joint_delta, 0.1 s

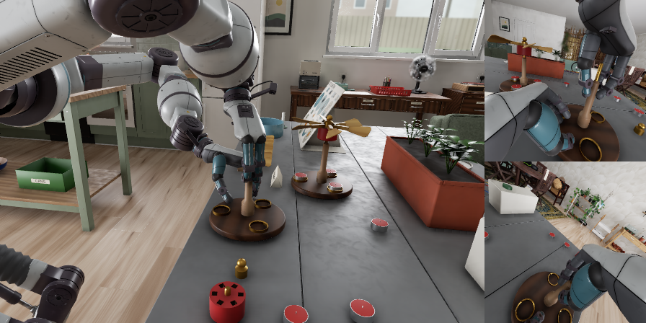R joints 152 21 -115 104 99 -106 162, 696 -73 130, 1 0 -100, 4 -100 0, 8, tips 20 40 153, 34 69 155, 9 70 154. L joints -46 131 61 128 9 -38 140, 680 -10 43, 12 -69 -71, -99 -1 -16, 32, tips 22 -31 153, 33 -84 155, 9 -84 154. Torso joints 277. Base. Camera 587 -752 406, 13 93 -34, 99 -12 3

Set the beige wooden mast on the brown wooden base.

R513526497555415547367502t500499500i500501500m501500500 L489502500498485495500514t482514499i500500500m500500500 B500500500
